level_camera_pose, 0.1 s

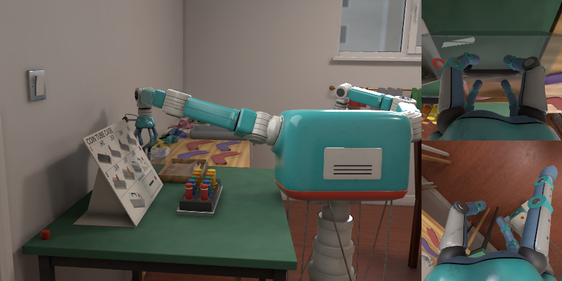R 634 330 2020, -5 97 25, -4 24 -97, 31, tips 0 -22 123, 90 0 114, 0 22 123, -96 0 108. L -278 349 1726, 0 100 1, -64 -1 77, 58, tips 0 35 123, 36 0 123, 0 -36 123, -35 0 123. Base. Camera 481, 0 19 98, 100 -1 0
R658583755495597525496524403031t500500500i500500500m500500500r500500500 L430587682500600501436499577058t500500500i500500500m500500500r500500500 B500500500

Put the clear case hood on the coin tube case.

Ri504500497r500500501 L431588681500600501436499577058
